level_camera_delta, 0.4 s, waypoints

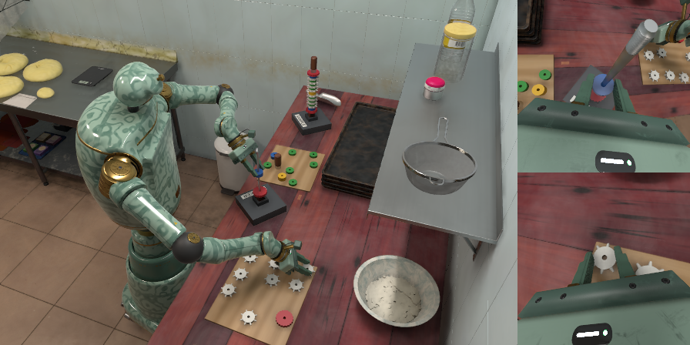R 118 1291 948, 71 70 3, 5 0 -100, 37. L -49 1118 1281, 56 71 -42, -59 0 -80, 35. Base. Camera 2120, -3 66 75, 100 4 0

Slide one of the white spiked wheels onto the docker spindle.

R500500500500500500496 L498566500500500500496 B500500500
